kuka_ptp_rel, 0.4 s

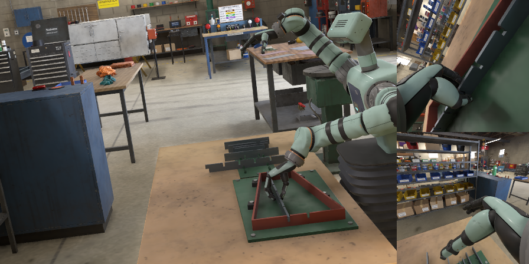R joints 146 61 -82 109 -134 102 -75, 503 -42 431, 54 51 -67, 75 -66 10, 81, tips 13 -10 103, 18 89 104, 3 90 105. L joints 20 100 -23 118 62 -59 69, 492 458 24, 8 26 -96, -99 -6 -10, 11, tips 12 -29 104, 19 -52 106, 3 -53 105. Torso joints 178. Base. Camera 587 1933 646, 8 -96 -25, -99 -5 -13

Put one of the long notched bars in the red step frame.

L: PTP_REL {A1 0.37, A2 0.61, A3 0.23, A4 0.13, A5 1.02, A6 -0.18, A7 -0.23}
L: GRIP(17.3)
L: SET_thumb({thumb_x 0.8, thumb_y 2.1, thumb_z -0.1})
L: SET_middle({middle_x 0.0, middle_y 1.9, middle_z 0.0})
